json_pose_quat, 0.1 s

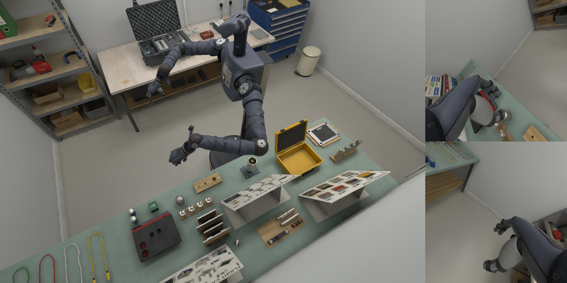R 582 -135 1123, 1 -2 -100, 99 14 1, 71, tips 15 4 125, 24 89 126, 7 90 126, -10 40 66, -21 39 59. L 540 401 1124, 1 0 -100, -98 19 -1, 30, tips 15 -24 124, 23 -69 125, 6 -69 125, -10 -40 66, -21 -39 60. Base. Camera 520 1021 2153, -15 -55 -82, -95 31 -3
{"right": {"position": [0.582, -0.135, 1.123], "rotation": [0.011, 0.657, 0.753, -0.006], "gripper": 0.071, "thumb": [0.015, 0.004, 0.125], "index": [0.024, 0.089, 0.126], "middle": [0.007, 0.090, 0.126], "ring": [-0.010, 0.040, 0.066], "little": [-0.021, 0.039, 0.059]}, "left": {"position": [0.540, 0.401, 1.124], "rotation": [0.003, -0.638, 0.770, -0.001], "gripper": 0.030, "thumb": [0.015, -0.024, 0.124], "index": [0.023, -0.069, 0.125], "middle": [0.006, -0.069, 0.125], "ring": [-0.010, -0.040, 0.066], "little": [-0.021, -0.039, 0.060]}, "base": [0.000, 0.000, 0.000]}

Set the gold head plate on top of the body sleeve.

{"right": {"position": [0.581, -0.135, 1.124]}, "left": {"ring": [-0.010, -0.041, 0.066]}, "base": [-0.063, 0.000, 0.000]}
